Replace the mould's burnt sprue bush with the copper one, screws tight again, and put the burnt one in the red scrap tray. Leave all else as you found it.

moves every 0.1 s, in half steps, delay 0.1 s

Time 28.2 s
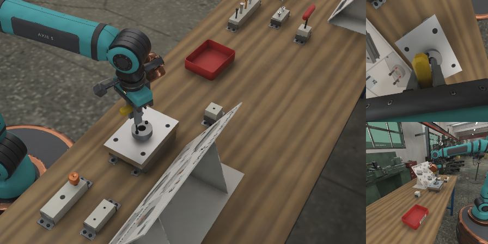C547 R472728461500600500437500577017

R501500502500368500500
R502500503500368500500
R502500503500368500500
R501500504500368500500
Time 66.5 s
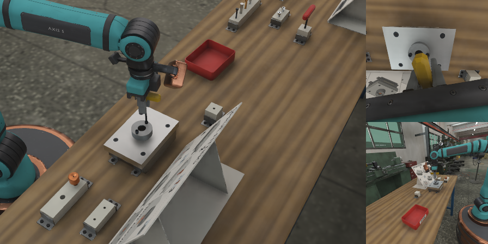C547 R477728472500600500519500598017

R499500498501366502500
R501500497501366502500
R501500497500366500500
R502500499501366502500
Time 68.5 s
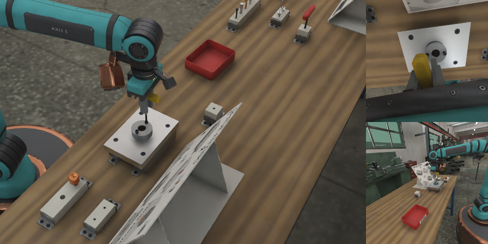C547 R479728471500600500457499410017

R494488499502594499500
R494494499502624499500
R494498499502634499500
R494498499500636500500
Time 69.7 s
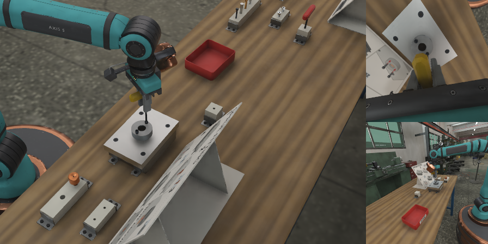C547 R478726471500600500455500589017

R496498505500636500500
R498498504500636500500
R498498504499636498500
R498498504499636498500
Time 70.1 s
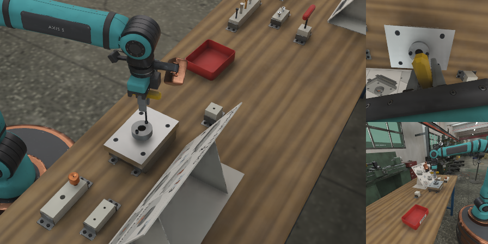C547 R478726472500600501535499594017

R499498506499636498500
R501498504500636500500
R499498503500630500500
R499498503498596501500
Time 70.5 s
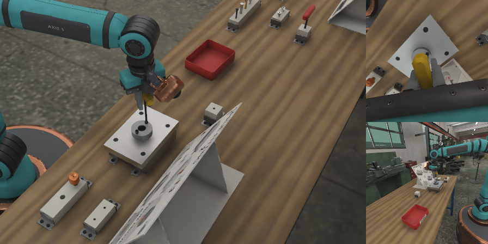C547 R478726472501600500593499537017

R498500501498556501500
R498506501500524500500
R497512499500504500500
R497510499500480500500
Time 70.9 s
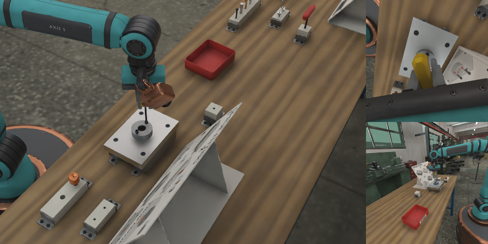C547 R478727472500600500600500503017

R496504501500452500500
R496500501500418500500
R494500499501390502500
R494500499501374502500
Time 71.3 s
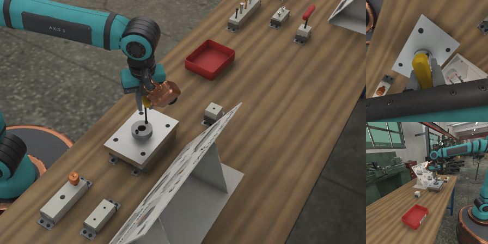C547 R478728472500600499594500535017

R496500498501368502500
R496500498502368499500
R496500498502368499500
R498500497502368499500
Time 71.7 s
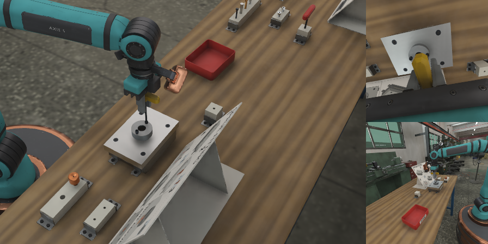C547 R478728472500600500542500591017

R498500497500366500500
R499500498500366500500
R499500498500366500500
R501500497501366502500
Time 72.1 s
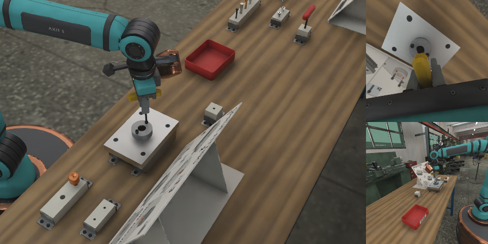C547 R478728471500600500464501593017

R502500499501364502500
R502500499501362502500
R500500500500362500500
R501500502502362499500
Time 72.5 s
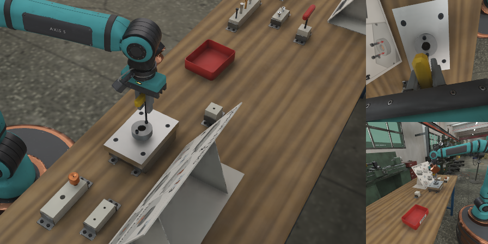C547 R478728471500600500412500547017

R501500502500360500500
R502500503501360502500
R502500503501360502500
R501500504500370500500
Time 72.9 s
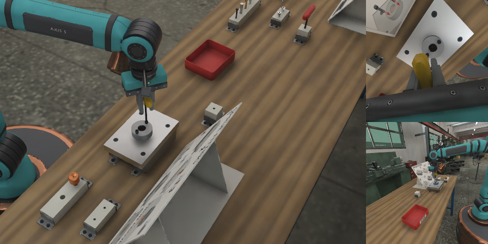C547 R479728471500600500410500456017

R498500504500388500500
R498500504499418498500
R497500502500454500500
hold
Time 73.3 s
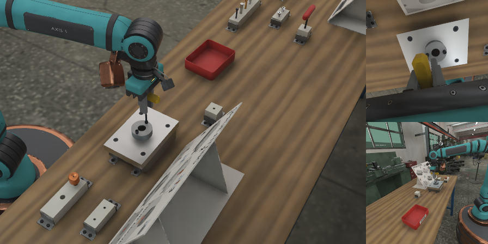C547 R479728471500600500453500412017

R498500501
hold
hold
R497490502500502500500
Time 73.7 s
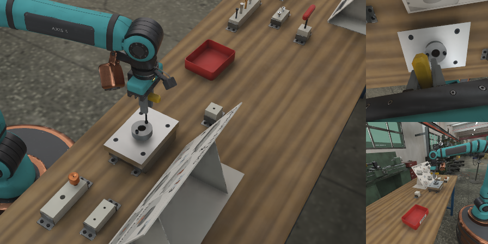C547 R479728471499600500456499410017

R497482502502514499500
R496480501502552499500
R496486498502594499500
R495494496500624500500
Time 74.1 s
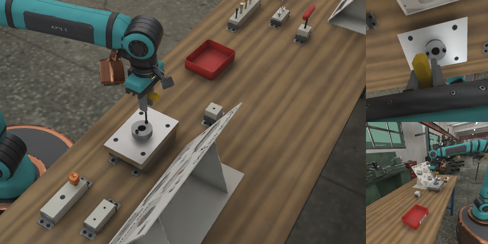C547 R479726471499600500441500419017

R496498498500634500500
R494498499500636500500
R493498500500636500500
R493498500500636500500
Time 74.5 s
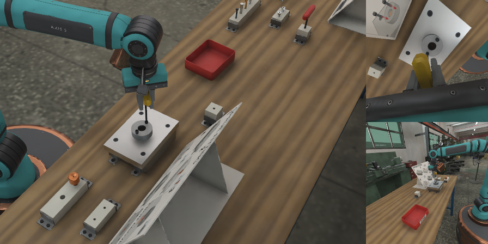C547 R479726471499600500401499486017

R493498500499636498500
R494498502499636498500
R494496502499636498500
R495498503500636500500
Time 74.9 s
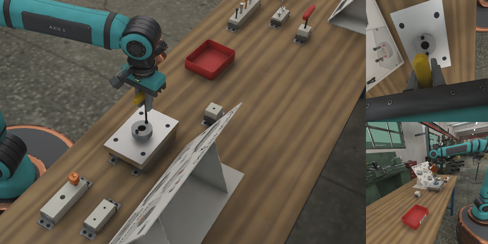C547 R478726471500600500417500555017

R495498503500636500500
R495498503500636500500
R496498505499636498500
R498496504499636498500
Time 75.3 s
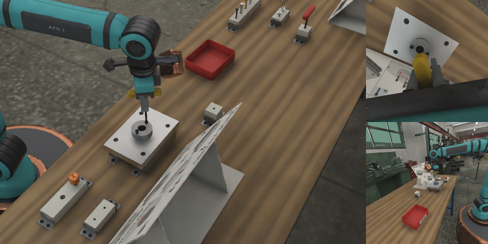C547 R478726471500600501495499600017

R498498504499636498500
R498498504500636500500
R498498504500636500500
R501496504500636500500
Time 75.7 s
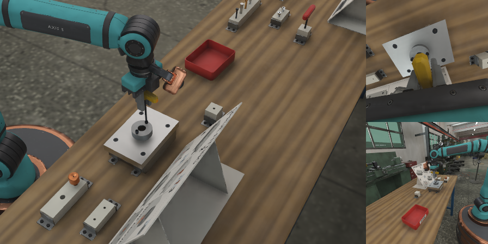C547 R478726472500600500570499571017

R502498503498630501500
R499498503498596501500
R498502501498556501500
R497506499500524500500
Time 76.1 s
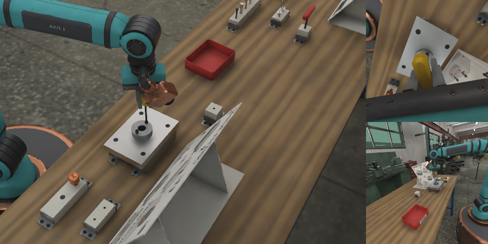C547 R478726472500600500600500509017

R497512499500504500500
R497510499500480500500
R496504501500452500500
R496500501500418500500
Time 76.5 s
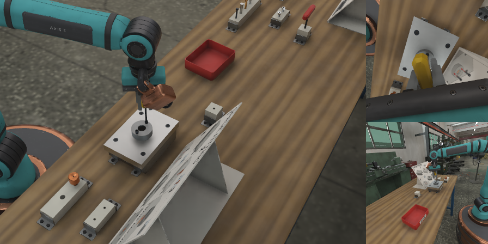C547 R478728472500600500600500510017

R494500499500390500500
R494500499500374500500
R494500499502368499500
R496500498502368499500
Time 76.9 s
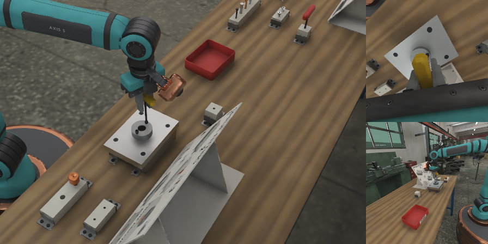C547 R478728472500600499574500568017

R496500498501368502500
R498500497501368502500
R498500497500366500500
R498500497502366499500
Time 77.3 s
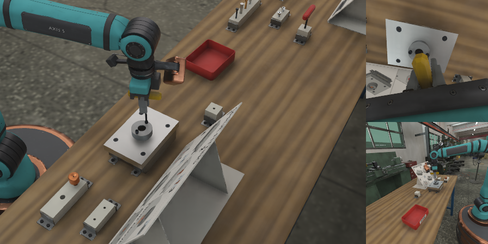C547 R478728472500600500504500600017

R499500498502366499500
R501500497501366502500
R502500499501364502500
R502500499501362502500
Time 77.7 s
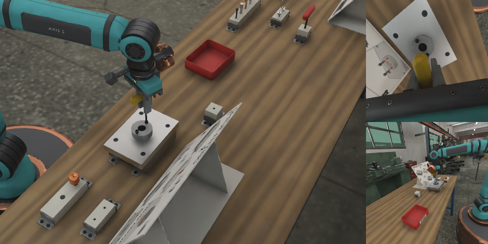C547 R478728471500600500430500572017

R500500500500362500500
R501500502500362500500
R501500502500360500500
R501500502500360500500
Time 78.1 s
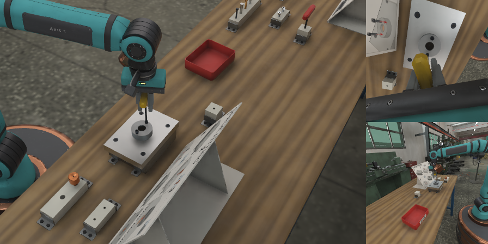C547 R478728471500600500400500497017

R501500504500360500500
R501500504500370500500
R501500504500388500500
R499500503501418502500
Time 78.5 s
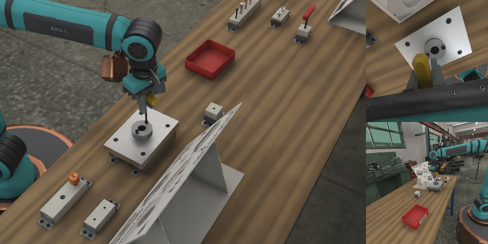C547 R479728471500600500434500425017

R497500502500454500500
R497500502
hold
hold
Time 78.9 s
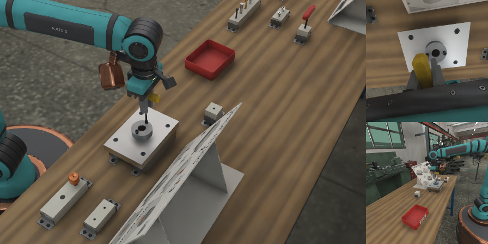C547 R479728471500600500456499410017

R498490501500502500500
R498482501500514500500
R497480499500552500500
R494488499502594499500
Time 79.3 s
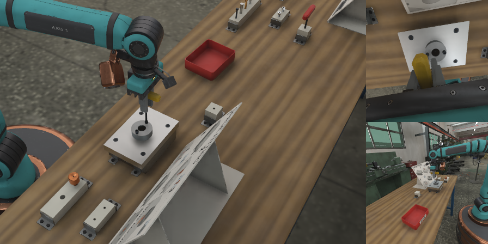C547 R479726471499600499452499412017

R493494497502624499500
R494498499502634499500
R494496499500636500500
R494498499500636500500
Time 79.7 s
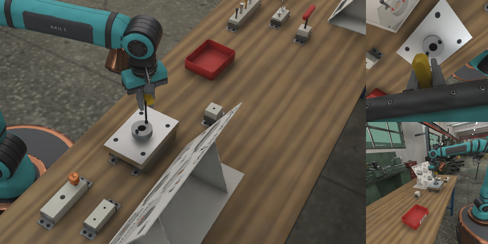C547 R479726471499600500406500466017

R494498499500636500500
R493498500499636498500
R494496502499636498500
R492496503499636498500
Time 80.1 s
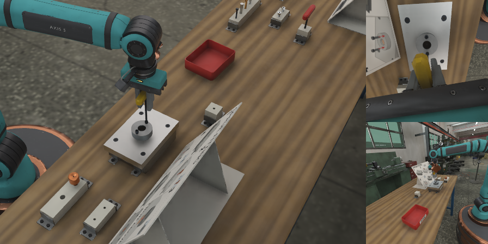C547 R478726471499600500411499546017

R495498503500636500500
R495498503500636500500
R495498503500636500500
R496498505499636498500
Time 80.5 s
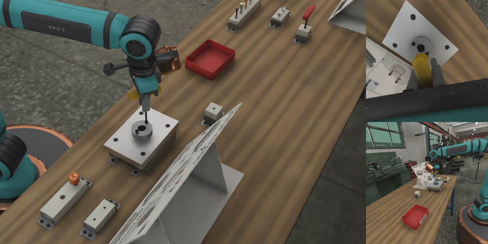C547 R478726471499600500474499597017

R496498505499636498500
R498498504499636498500
R499498503499636498500
R499498503500636500500
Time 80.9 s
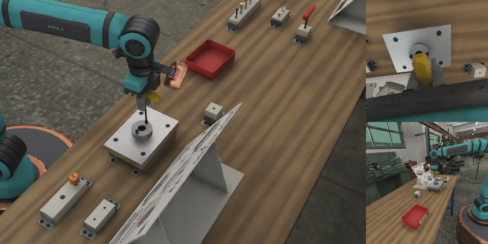C547 R478726472500600500554500584017

R501498504500636500500
R501498504500630500500
R499498503498596501500
R498500501498556501500
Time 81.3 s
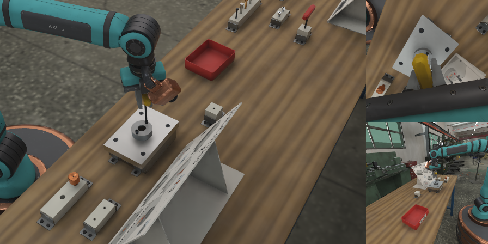C547 R478726472500600500598500520017

R498506501500524500500
R497512499500504500500
R496510501500480500500
R496504501500452500500
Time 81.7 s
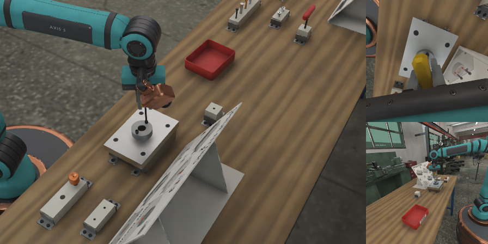C547 R478728472500600500600500504017

R494500499500418500500
R494500499501390502500
R494500499501374502500
R496500498500368500500
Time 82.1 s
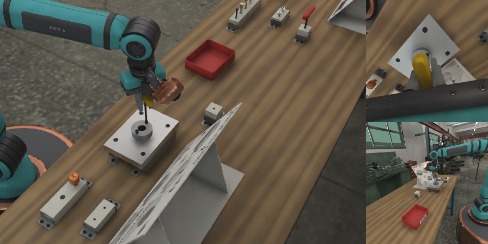C547 R478728472500600500586500552017

R496500498500368500500
R496500498502368499500
R498500497502368499500
R498500497502366499500
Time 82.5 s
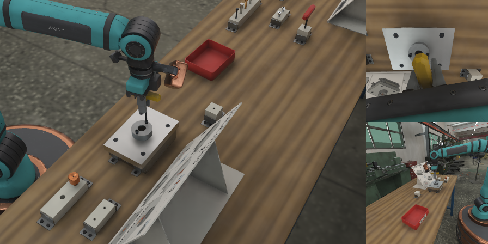C547 R478728472500600500523500597017

R498500497500366500500
R501500497500366500500
R501500497501366502500
R502500499501364502500
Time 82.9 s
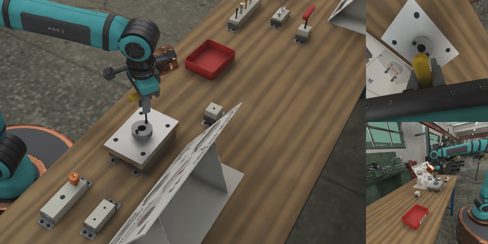C547 R478728471500600500446500584017

R502500499500362500500
R501500502500362500500
R501500502500360500500
R501500502501360502500
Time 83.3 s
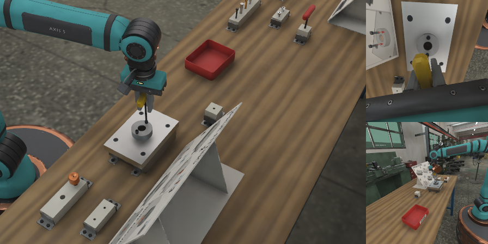C547 R478727471500600500402500518017

R501500502501360502500
R501500504501360502500
R501500504500370500500
R499500506500388500500
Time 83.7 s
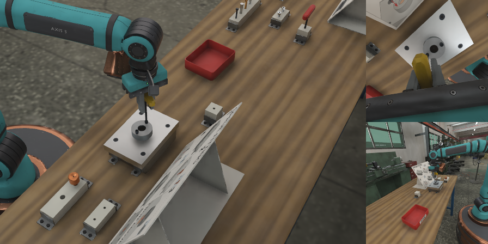C547 R479727471499600500421499438017

R498500504500418500500
R497500502500454500500
hold
hold
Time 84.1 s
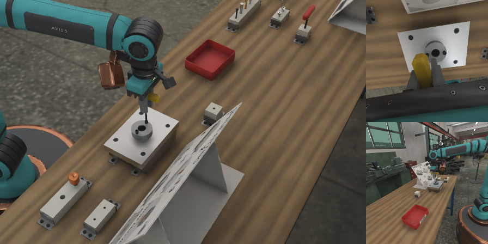C547 R479727471500600499456499410017

hold
R498490501500502500500
R498482501500514500500
R496480501500552500500
R494488499502594499500
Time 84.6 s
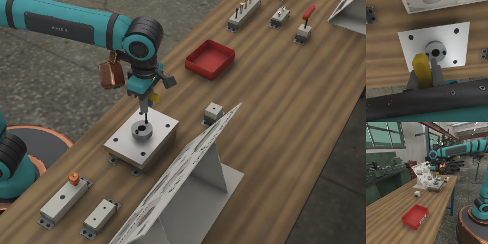C547 R479727471499600499456499410017

R493494497502624499500
R496498498502634499500
R494496499500636500500
R494496499500636500500
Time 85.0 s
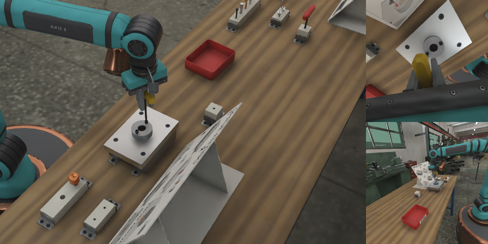C547 R479725471499600500410500456017

R493496500500636500500
R493498500499636498500
R494498502499636498500
R494498502499636498500
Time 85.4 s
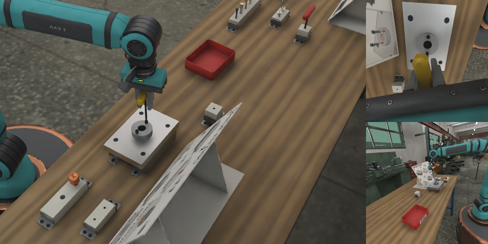C547 R478725471499600500407499537017

R495498503502636499500
R495498503502636499500
R495498503500636500500
R496498505500636500500
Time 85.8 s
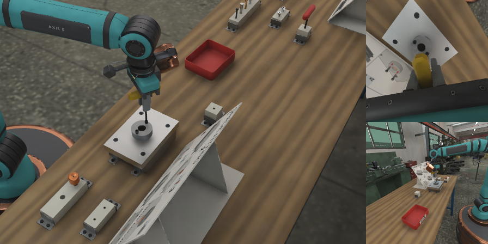C547 R478725471500600501464499593017

R498498504498636501500
R498498504499636498500
R498498504497636499500
R498498504499636498500
